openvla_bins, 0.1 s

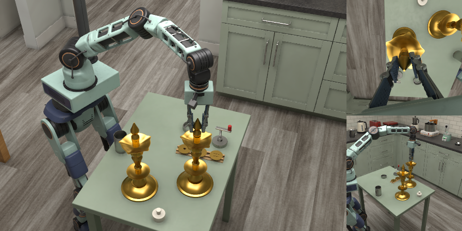R 86 38 1518, 1 75 66, -100 -1 3, 29. Base. Camera 2132, -1 -76 -65

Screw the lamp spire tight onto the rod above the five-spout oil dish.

128 128 128 129 160 156 0 128 128 128
